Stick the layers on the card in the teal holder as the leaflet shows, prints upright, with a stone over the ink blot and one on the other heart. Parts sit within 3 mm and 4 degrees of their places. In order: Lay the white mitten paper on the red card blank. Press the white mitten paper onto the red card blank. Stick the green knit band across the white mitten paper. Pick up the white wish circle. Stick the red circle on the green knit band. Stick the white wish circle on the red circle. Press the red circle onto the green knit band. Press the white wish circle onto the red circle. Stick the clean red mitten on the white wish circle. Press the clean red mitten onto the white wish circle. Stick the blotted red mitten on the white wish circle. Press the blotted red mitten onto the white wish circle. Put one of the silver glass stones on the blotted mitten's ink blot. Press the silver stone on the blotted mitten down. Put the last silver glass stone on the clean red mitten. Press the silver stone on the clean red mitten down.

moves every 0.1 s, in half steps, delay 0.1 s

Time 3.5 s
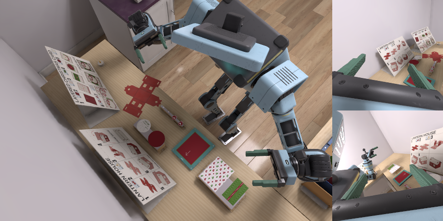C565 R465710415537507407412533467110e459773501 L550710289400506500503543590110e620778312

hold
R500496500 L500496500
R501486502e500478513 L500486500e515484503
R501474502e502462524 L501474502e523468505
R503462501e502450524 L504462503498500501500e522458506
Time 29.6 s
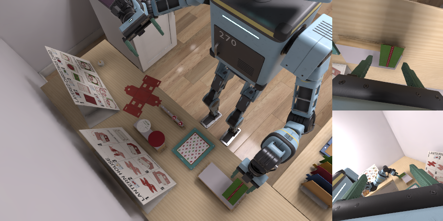C565 R466667394552506415418533452110e454719492 L554777283468590470568499426076e624756349

hold
L500500500
hold
L500502500
L500510500
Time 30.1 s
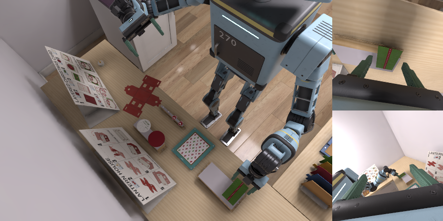C565 R466667394552506415418533452110e454719492 L555779282469590470569500428076e624756349

L500518500
L500522500
L502522499498500501500
L502518499
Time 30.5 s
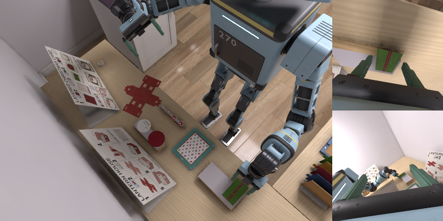C565 R466667394552506415418533452110e454719492 L555783282469590470569500428076e625757351

L500512500
hold
hold
L500500500500500500497
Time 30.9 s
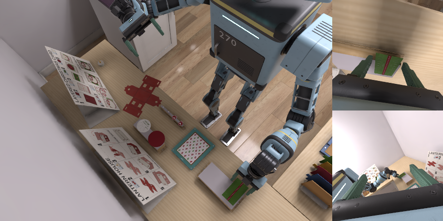C565 R466667394552506415418533452110e454719492 L555785282468590469569499428076e625757351

L500500500500500500496
hold
L500500500500500500497
hold
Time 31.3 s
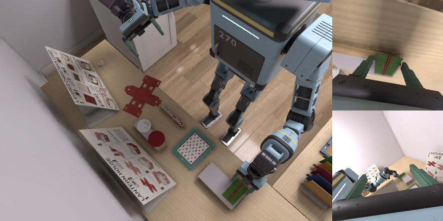C565 R466667394552506415418533452110e454719492 L555785282468590469569499428069e625757351

L500500500500500500497
hold
L500500500500500500497
hold
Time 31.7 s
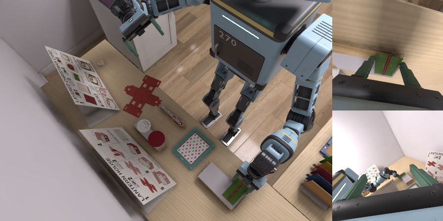C565 R466667394552506415418533452110e454719492 L555785282468590469569499428064e625757351

L500500500500500500497
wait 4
L500494500
L499486503
L492474507500504500500
L484468514500512500500
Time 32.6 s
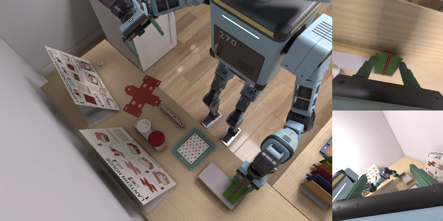C565 R466667394552506415418533452110e454719492 L554783283468590469569499427063e624757350

L476470521500520500500
L467476528502526499500
L463484534502532499500
L459488535500536500500
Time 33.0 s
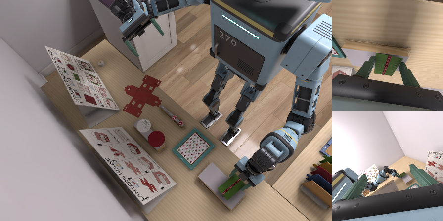C565 R466667394552506415418533452110e454719492 L548777288464590475556500417063e623755347

L461490535499538498500
L463494534499536498500
L461496535502536499500
L462498536502538499500
